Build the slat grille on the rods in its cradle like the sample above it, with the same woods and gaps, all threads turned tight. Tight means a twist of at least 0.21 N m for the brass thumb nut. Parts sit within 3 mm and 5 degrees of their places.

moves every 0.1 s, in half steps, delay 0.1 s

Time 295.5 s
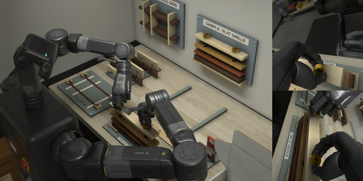C537 R495762536500600500470500595020t511530623i524564625m506565625r490542556l478541551e525711439 L468762570500600500519500598019t519470624i524437625m505435625r490458557l478458551e405713619

R498496498 Lt493480493i499509497r499499499
hold
Lt492480493r500499499
Rt512524492
R498496500 Lt491481493m501508497
R498496500500508500500 L500498498500506500500
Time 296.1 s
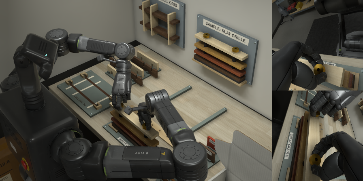C537 R495762536500600500470500595021t512530624i524565625m506565625r490543556l478541551e525711438 L468762570500600500519500598019t519470624i524437625m505435625r490457556l478458551e405713619

R498496500500518500500 L500498498500516500500
R498496498500532500500 L498498496500532500500t490482493i499508497m500507497
R498496498500548500500t513525491i498488496 L498498496500548500500e541498483
R498496498500554498500 L500498496500554500500
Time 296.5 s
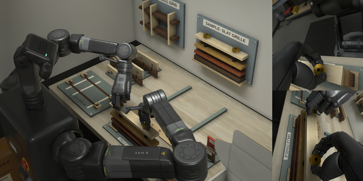C537 R494762536500600500485500599021t512529624i524565625m506565625r490543556l478541551e525710438 L468762570500600500533500594019t519470624i524437625m506435624r490457556l478458551e409713617

R498496500500550498500 L500496496500550500500t490479492i498508498m500508497
R498496500500534500500 L500496496500536500500
R500496498502518500500t505523492 Lt489478492i498508498m501509497
hold
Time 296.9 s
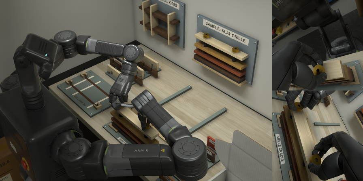C537 R494762536500600500514500599019t520530624i524563624m506565625r490543556l478541551e525709440 L468762570499600500559500581018t519470624i523438625m505435624r490457556l478458551e415713614

R500496498500502500500
Rt503522492
Lt490481492i500503499
Rt501512497i499495499m500494498 L505498492500502498500t495490497i500501499m499505498
